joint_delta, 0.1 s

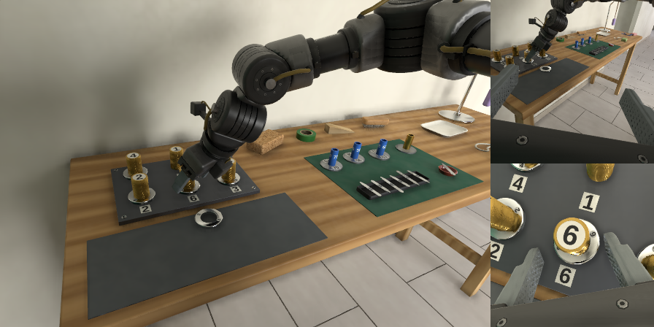R joints 95 58 -112 92 -49 -24 -44, 635 -485 40, 53 -15 -83, -27 -96 0, 67. L joints 62 36 -48 89 -54 43 -133, 547 79 241, -17 -98 -7, -98 18 -11, 110. Torso joints 666. Camera 369 -23 394, 26 -82 -51, -94 -34 6

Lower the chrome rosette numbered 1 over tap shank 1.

R517510509597430451596500 L500500499499500501499500
